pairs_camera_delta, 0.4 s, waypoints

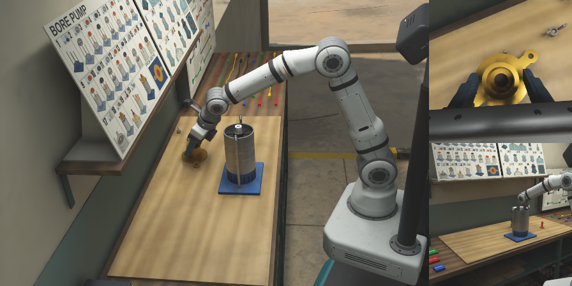R -73 16 1588, -37 66 65, 45 -49 75, 66. Base. Camera 871, -9 -85 -51

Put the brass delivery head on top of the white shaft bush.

position x=+0 y=+0 z=+0 rotation rx=+0.1 ry=-0.1 rz=+0.2 grip=-56 | base forward=+0 left=+0 turn_left=+0.0
